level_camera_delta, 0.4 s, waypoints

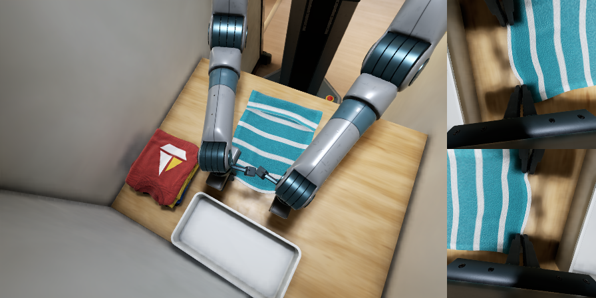R -71 796 178, 6 100 4, -45 7 -89, 8. L 88 796 107, -2 100 8, 45 -7 89, 7. Camera 812, -12 94 33, 99 12 0

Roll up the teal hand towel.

R503503507500500500499 L503503507500500500493
